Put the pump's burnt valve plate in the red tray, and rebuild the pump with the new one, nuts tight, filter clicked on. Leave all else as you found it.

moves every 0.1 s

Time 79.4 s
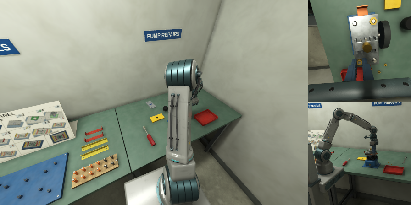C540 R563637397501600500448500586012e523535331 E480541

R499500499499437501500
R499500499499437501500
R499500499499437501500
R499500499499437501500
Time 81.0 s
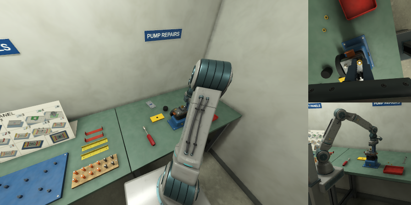C540 R563636397500600500520500402022e541533324 E480541

hold
hold
R500500500500504500500
R500500500500524500500
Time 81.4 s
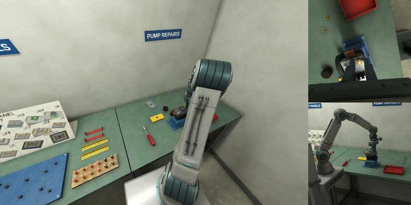C540 R563636397500600500518500402021e541533324 E480541

R500500500500547500500
R499500500500560500500
R500500500500563500500
R500500500500563499500
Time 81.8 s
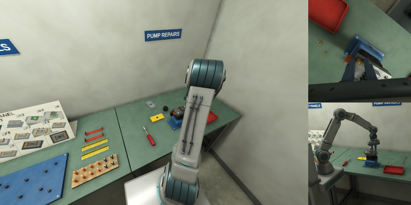C540 R563637397500600500448500415021e537533326 E480541

R500500500500563499500
R500500500500563500500
R500500500500563500500
R501500500500563500500
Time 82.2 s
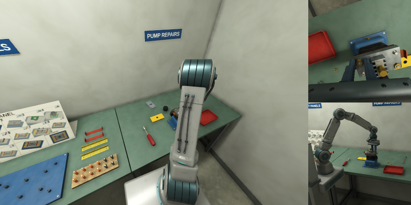C540 R563637397500600500401500486021e531534328 E480541

R500500500500563499500
R500500500500563499500
R500500500500562499500e481503507
R500500500501562499500
